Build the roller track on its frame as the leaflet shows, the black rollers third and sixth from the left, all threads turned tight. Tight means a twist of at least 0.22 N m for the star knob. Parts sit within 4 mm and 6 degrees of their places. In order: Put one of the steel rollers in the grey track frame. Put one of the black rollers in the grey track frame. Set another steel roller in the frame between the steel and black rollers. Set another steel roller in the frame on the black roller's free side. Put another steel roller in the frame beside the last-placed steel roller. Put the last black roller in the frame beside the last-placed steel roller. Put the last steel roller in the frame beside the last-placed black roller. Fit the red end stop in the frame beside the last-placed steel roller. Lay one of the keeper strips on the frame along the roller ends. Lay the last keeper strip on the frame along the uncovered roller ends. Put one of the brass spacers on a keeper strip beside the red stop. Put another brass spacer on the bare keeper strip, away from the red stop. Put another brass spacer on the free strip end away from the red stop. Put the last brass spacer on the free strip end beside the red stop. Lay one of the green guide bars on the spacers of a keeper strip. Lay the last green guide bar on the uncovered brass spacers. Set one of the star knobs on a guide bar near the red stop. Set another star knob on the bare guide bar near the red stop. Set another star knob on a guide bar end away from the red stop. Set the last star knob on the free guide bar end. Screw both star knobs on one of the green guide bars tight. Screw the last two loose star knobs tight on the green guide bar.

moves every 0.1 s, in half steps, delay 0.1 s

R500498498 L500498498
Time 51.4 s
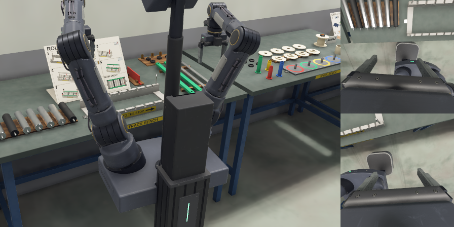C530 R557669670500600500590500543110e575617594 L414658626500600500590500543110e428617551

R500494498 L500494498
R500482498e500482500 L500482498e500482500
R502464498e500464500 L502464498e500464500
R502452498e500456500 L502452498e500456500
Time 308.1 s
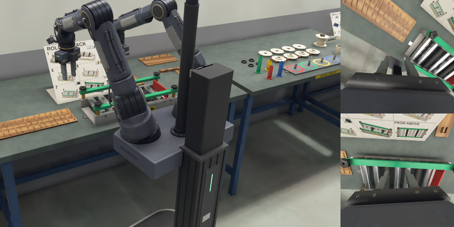C530 R450706713500600500568500574043e504609670 L400690649501600499551500586043e441600590

R591500553500436500500 L517538601
R591504553500436500500 L515540598502496500500
R589506553500436500500 L513544594
R589510553500436500500 L511552590502496500500
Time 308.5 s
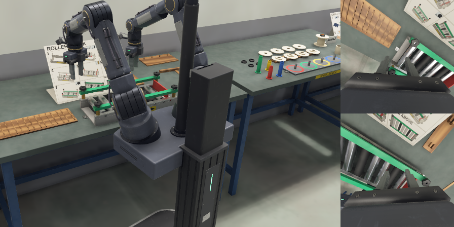C530 R470707725500600500525500597043e518606679 L404699671501600500550500586043e439607610

R587516553502436498500 L510558582500496502500
R587520553502438498500 L506558556500496502500
R583520552500438500500 L505550532
R567516540500450500500 L500526510
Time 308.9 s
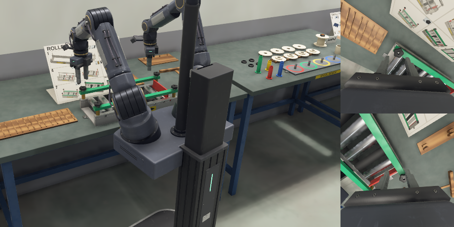C530 R486711736500600500483500598043e526607685 L405711684500600499548501588043e438615622

R547510527500466500500
R524504513500482500500 L500500496
hold
R500500498 L500498498
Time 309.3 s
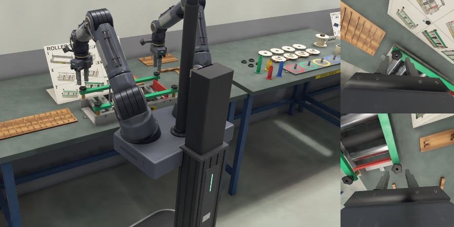C530 R495713742500600500461500592043e532608690 L405713685500600500548500588043e438617624

hold
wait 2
R500498496 L498498496
R498496496
hold
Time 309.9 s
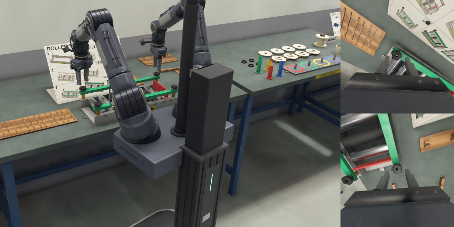C530 R495713742500600500461500592043e532608690 L405713685500600500548500588043e438617624

R500498498 L500498496
hold
hold
R500518496 L500518498
R502536496 L500538496
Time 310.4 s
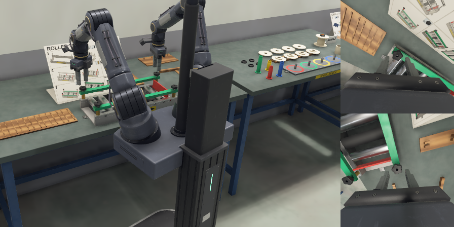C530 R495713742500600500461500592043e532608690 L405713685500600500548500588043e438617624

R502540498 L502542496
R500532498 L502532498
R500516496 L500516498
hold
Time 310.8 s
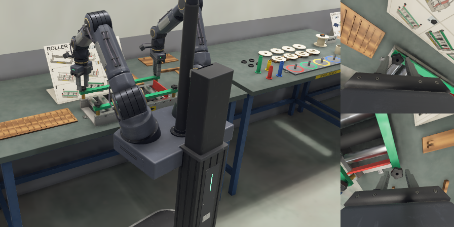C530 R495721741500600500461500592043e529611693 L405721685500600500548500588043e436620627

hold
L502498498
hold
hold
R500498498500500500485 L500498498502498500485
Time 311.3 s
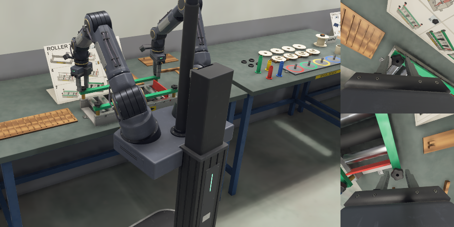C530 R495721741500600500461500592043e529611693 L405721685500600500548500588043e436620627

hold
L500498498500500500500
hold
hold
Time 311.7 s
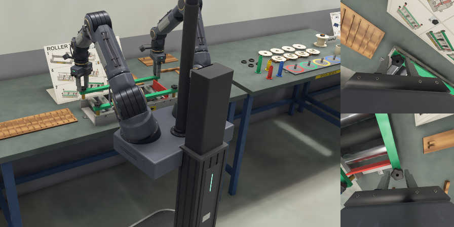C530 R494721741500600500461500592033e529611693 L405721685500600500548500588033e436620627

hold
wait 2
R502500498500526500500e484500494 L500500496500520500500
R502500498500570500500 L500500496500556500500e488504496
R502500498500600498500 L500500496500582500500
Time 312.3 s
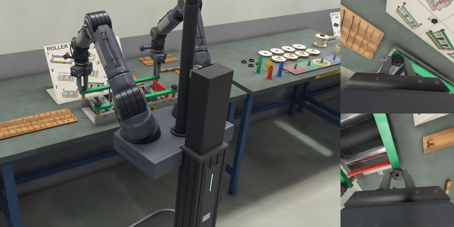C530 R494721741500600500475500597033e527611692 L405721685500600500558500582032e435620626

R502500498500610498500 L500500496500590500500
R502500498500608500500 L500500496500588500500
R502500498500610500500 L500500496500588500500
R502500498500608498500 L500500496500588500500
